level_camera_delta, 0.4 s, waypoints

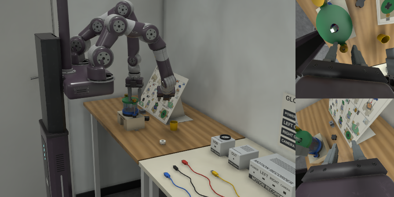R 89 619 1963, -7 64 76, 100 1 9, 44. L -75 622 1964, 0 100 1, 99 0 -16, 44. Base. Camera 803, 0 30 95, 100 0 0

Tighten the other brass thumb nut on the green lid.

R499500500500500500500 L499503500500419500500
